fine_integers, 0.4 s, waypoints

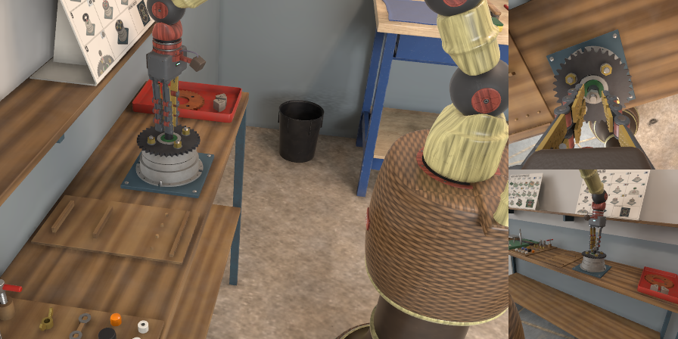R 688 -13 146, 0 0 -100, -30 -95 0, 27. Base. Camera 373 1166 800, 7 -84 -54, -99 -12 6
68836,-1325,14633,-31036,4758,-73,2745,0,0,0

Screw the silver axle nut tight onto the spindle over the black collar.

68950,-1435,14640,-30051,-9314,-77,2748,0,-2,-1
